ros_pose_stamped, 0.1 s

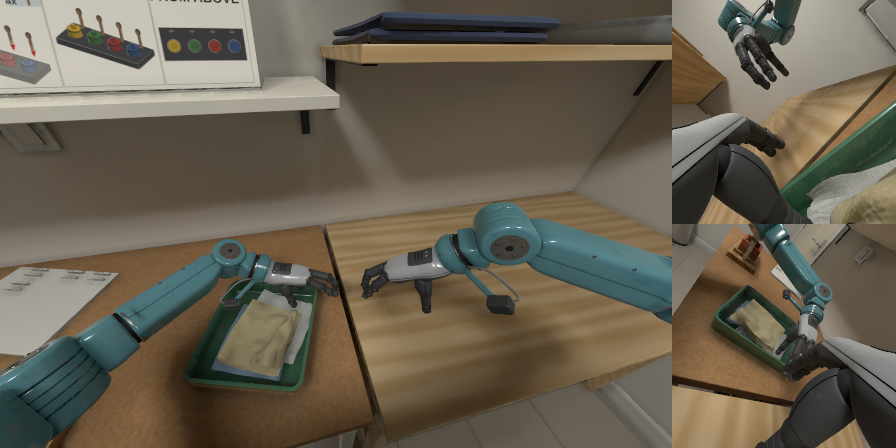R 412 -186 145, 3 5 -100, 48 88 6, 96, tips 15 -13 123, 21 105 124, 4 106 125. L 517 -32 46, -9 -44 -89, 16 88 -45, 96, tips 15 14 122, 21 -104 125, 4 -106 125. Base. Head -12 38. Camera 185 -18 535, 77 -16 -62, -21 -98 0
right_pose: {position: {x: 0.4119, y: -0.1863, z: 0.1451}, orientation: {x: 0.248, y: 0.968, z: 0.027, w: 0.008}}
right_gripper: {position: 0.0960}
right_thumb: {thumb_x: 0.0148, thumb_y: -0.0126, thumb_z: 0.1228}
right_index: {index_x: 0.0212, index_y: 0.1054, index_z: 0.1243}
right_middle: {middle_x: 0.0039, middle_y: 0.1063, middle_z: 0.1253}
left_pose: {position: {x: 0.5171, y: -0.0321, z: 0.0456}, orientation: {x: -0.090, y: -0.969, z: 0.229, w: 0.024}}
left_gripper: {position: 0.0960}
left_thumb: {thumb_x: 0.0149, thumb_y: 0.0137, thumb_z: 0.1225}
left_index: {index_x: 0.0214, index_y: -0.1045, index_z: 0.1247}
left_middle: {middle_x: 0.0040, middle_y: -0.1060, middle_z: 0.1255}
base: {forward: 0.0000, left: 0.0000, turn_left: 0.000}
head: {pan: -0.209, tilt: 0.664}

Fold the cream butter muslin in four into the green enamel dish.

right_pose: {position: {x: 0.4120, y: -0.1863, z: 0.1450}, orientation: {x: 0.248, y: 0.968, z: 0.027, w: 0.008}}
right_thumb: {thumb_x: 0.0150, thumb_y: -0.0121, thumb_z: 0.1232}
right_index: {index_x: 0.0210, index_y: 0.1048, index_z: 0.1248}
right_middle: {middle_x: 0.0040, middle_y: 0.1066, middle_z: 0.1253}
left_pose: {position: {x: 0.5167, y: -0.0329, z: 0.0448}, orientation: {x: -0.090, y: -0.969, z: 0.229, w: 0.025}}
left_thumb: {thumb_x: 0.0150, thumb_y: 0.0119, thumb_z: 0.1238}
left_index: {index_x: 0.0214, index_y: -0.1055, index_z: 0.1246}
left_middle: {middle_x: 0.0040, middle_y: -0.1062, middle_z: 0.1255}
base: {forward: 0.0000, left: 0.0002, turn_left: 0.000}
head: {pan: -0.212, tilt: 0.664}
